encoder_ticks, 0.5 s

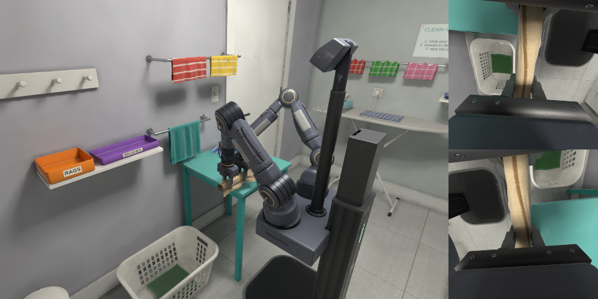R joints -22 44 7 104 -32 47 -36, 414 -20 83, -1 0 -100, 100 -2 -1, 28. L joints -10 38 10 110 -37 45 -44, 417 98 82, 0 0 -100, -100 2 0, 30. Torso joints 442. Base. Camera -353 957 796, 62 -67 -40, -73 -68 1
1797,2550,2133,3235,1683,2579,1642,28,1939,2478,2161,3303,1631,2561,1543,30,442,0,0,2048

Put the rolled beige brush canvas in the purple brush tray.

1797,2549,2132,3236,1681,2579,1641,24,1939,2478,2161,3302,1631,2562,1542,26,442,0,7,2047
